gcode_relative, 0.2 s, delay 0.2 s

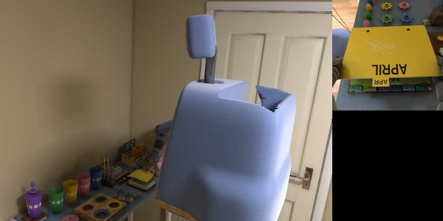R 681 -545 62, -3 72 -69, 100 -4 -8, 145, tips 0 -80 176, 15 82 176, -15 94 177. Base. Camera -346 992 1034, 48 -84 -26, -86 -51 6

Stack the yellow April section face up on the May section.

G91 G1 X0.3 Y0.1 Z-5.1 A-3.4 B0.0 C0.0 S130.2
